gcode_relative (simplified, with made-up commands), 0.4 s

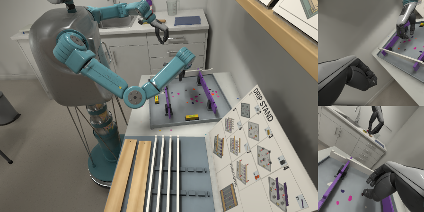R 521 -128 118, -6 15 -99, 39 91 11, 18, tips 15 30 124, 21 63 126, 4 64 125. L 483 158 212, 0 0 -100, -95 32 0, 0, tips 14 -42 123, 21 -50 125, 4 -49 124. Base. Camera 282 -989 675, 9 76 -65, 98 -19 -8

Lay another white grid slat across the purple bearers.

T1 G91 G1 X-31.7 Y-106.1 Z-0.4 A7.0 B2.9 C-16.6 S18.0
